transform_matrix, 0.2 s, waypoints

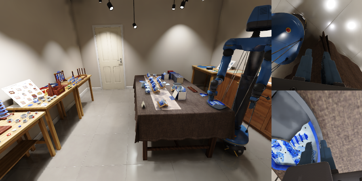R 519 6 844, 0 1 -100, 90 -43 0, 18. L 305 300 857, 0 0 -100, 98 21 0, 22. Base. Camera 1797 914 1504, -31 -88 -37, -94 34 -3
right matrix: 0.434 0.901 -0.002 0.519 0.901 -0.434 0.006 0.006 0.004 -0.004 -1.000 0.844; gripper: 0.018
left matrix: -0.212 0.977 0.001 0.305 0.977 0.212 -0.001 0.300 -0.002 0.001 -1.000 0.857; gripper: 0.022
base: 0.000 0.000 0.000

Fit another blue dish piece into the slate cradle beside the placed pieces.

right matrix: 0.656 0.754 -0.001 0.510 0.754 -0.656 0.006 -0.005 0.004 -0.005 -1.000 0.845; gripper: 0.022
left matrix: -0.212 0.977 -0.003 0.306 0.977 0.212 -0.002 0.300 -0.001 -0.003 -1.000 0.858
